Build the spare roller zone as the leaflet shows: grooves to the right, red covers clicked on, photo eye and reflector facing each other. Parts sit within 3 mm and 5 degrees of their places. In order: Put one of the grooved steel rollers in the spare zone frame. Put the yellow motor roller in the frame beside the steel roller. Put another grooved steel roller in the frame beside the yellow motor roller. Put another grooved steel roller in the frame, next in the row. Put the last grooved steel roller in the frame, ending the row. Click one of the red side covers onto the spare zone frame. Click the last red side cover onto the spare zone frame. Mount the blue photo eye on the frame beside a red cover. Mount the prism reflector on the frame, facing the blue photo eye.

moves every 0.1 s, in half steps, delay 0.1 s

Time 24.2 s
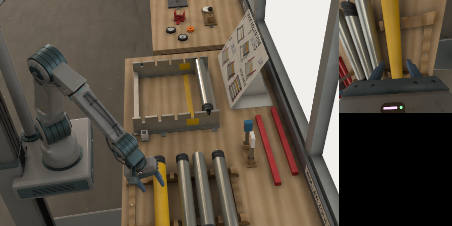C541 R469816515532595502405532495062e396698545

hold
R500500500
hold
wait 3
R501502501
hold
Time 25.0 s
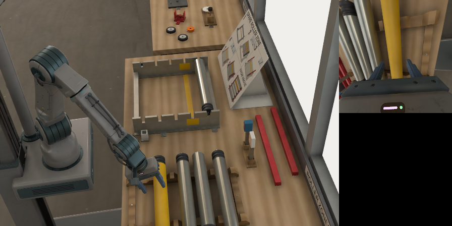C541 R469817515531595501405531495062e397698545

hold
hold
R501510501
R507524501
R513538501
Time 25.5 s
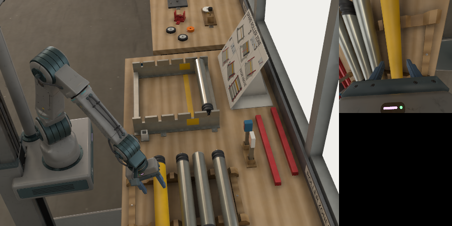C541 R470818516531595501405531495062e398698544

R516546501
R514546502
R513540501
R510532501
R507526501
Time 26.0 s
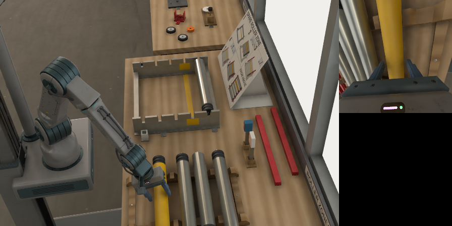C541 R474830516531595502405531495062e406704537

R504514501
hold
hold
R500500500500500500460
R500500500500500500460
R500500500500500500460
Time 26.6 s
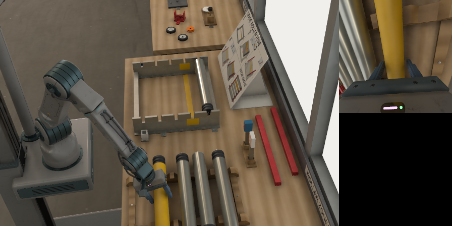C541 R475833516531595501405531495060e408706535

R497500500501500501490
R497500500501500501490
R497500500500500500490
hold
hold
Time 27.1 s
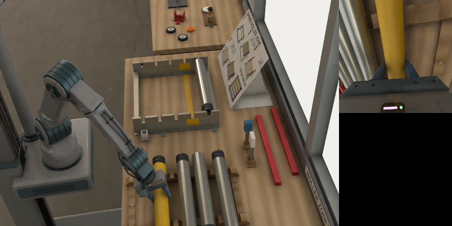C541 R475833516532595502405532495050e408706535

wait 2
R497488500
R497470500e482488511
R499438499e465474528
R500410500
R505404518497492497500
